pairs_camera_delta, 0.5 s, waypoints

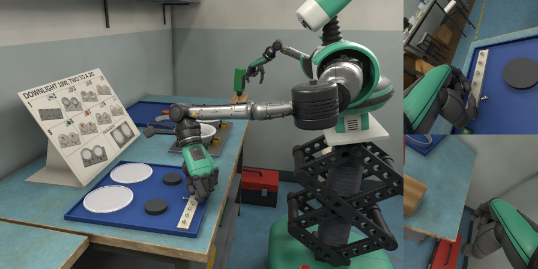R 293 -297 1682, -1 93 37, -92 -16 37, 35, tips 15 13 125, 15 81 125, 6 43 74, -10 40 66, -22 39 59. L -16 165 781, 0 93 36, -44 -32 84, 5, tips 17 -33 106, 18 -62 108, 6 -43 74, -10 -40 66, -22 -39 60. Base. Camera 1229, 0 -93 -36

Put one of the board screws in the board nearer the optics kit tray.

R: position x=+0 y=+0 z=+0 grip=+1 thumb thumb_x=+1 thumb_y=-1 thumb_z=+0 index index_x=+1 index_y=-1 index_z=+0 middle middle_x=+0 middle_y=+0 middle_z=+0 ring ring_x=+0 ring_y=+1 ring_z=-1 little little_x=+0 little_y=+0 little_z=+0 | L: position x=+0 y=+0 z=+0 rotation rx=+0.0 ry=+0.0 rz=+0.1 grip=-5 thumb thumb_x=+0 thumb_y=-5 thumb_z=+0 index index_x=+1 index_y=+8 index_z=+0 middle middle_x=+0 middle_y=+0 middle_z=-1 ring ring_x=+0 ring_y=+0 ring_z=+0 little little_x=+0 little_y=+0 little_z=+0
